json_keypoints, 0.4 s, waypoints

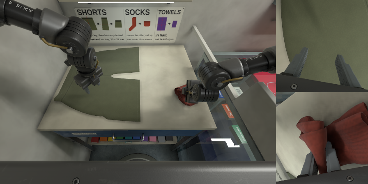R 514 -269 170, 63 -4 -77, -77 5 -63, 15. L 479 226 245, 12 17 -98, 81 -59 0, 56. Base. Head 0 54. Camera 123 0 702, 58 0 -81, 0 -100 0
{"right": {"points": [438.0, -263.7, 262.7, 527.2, -269.5, 180.8, 500.1, -267.9, 158.6]}, "left": {"points": [464.0, 205.4, 362.5, 509.3, 203.6, 245.1, 448.0, 248.0, 245.2]}, "base": [0.0, 0.0, 0.000], "head": [0.001, 0.951]}

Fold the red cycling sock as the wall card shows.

{"right": {"points": [420.4, -268.2, 266.2, 508.5, -274.0, 183.4, 483.9, -272.6, 163.2]}, "head": [0.002, 0.951]}
